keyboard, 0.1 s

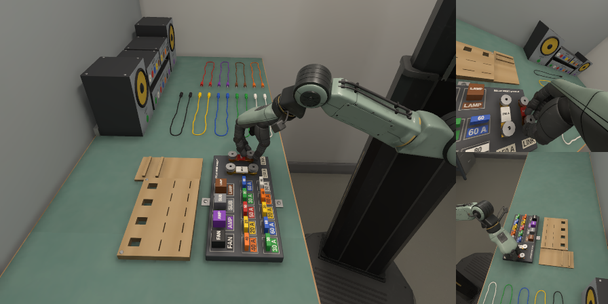R 72 470 575, 0 100 0, -75 0 66, 16, tips 20 37 149, 32 71 150, 7 74 150, -14 52 68. Base. Camera 525, 1 63 77, 100 -2 0

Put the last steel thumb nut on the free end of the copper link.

> z3 thumb 1 -1 0 middle 1 1 0
